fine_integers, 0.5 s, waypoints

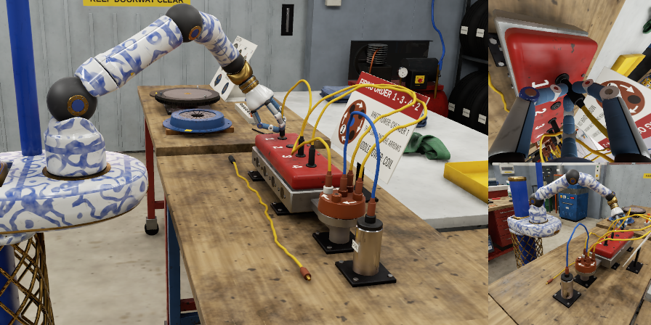R 655 293 982, 58 -21 -79, 74 -26 62, 11, tips 0 -12 144, 14 5 143, -13 5 143. Base. Camera 150 -1378 1437, 22 92 -31, 97 -22 2
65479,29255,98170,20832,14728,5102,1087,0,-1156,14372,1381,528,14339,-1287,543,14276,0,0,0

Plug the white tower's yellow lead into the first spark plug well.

65553,29253,97721,20825,14708,5102,0,0,-934,14243,-718,130,13140,619,-56,13169,19,6,7
